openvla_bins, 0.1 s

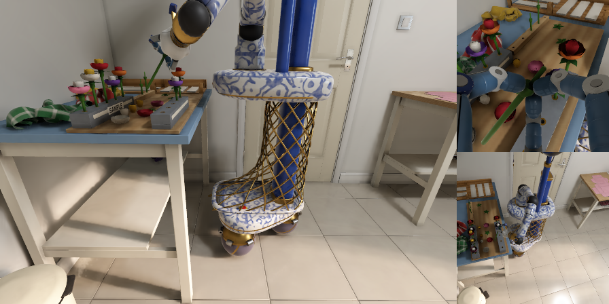R -203 -319 735, -49 -4 87, 80 38 47, 11, tips 0 -17 132, 8 5 132, -11 7 133. Base. Camera 1015, 1 -92 -39

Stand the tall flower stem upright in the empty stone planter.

128 128 130 138 124 119 0 128 128 128 128 128 128 128 128 128 128 128 128
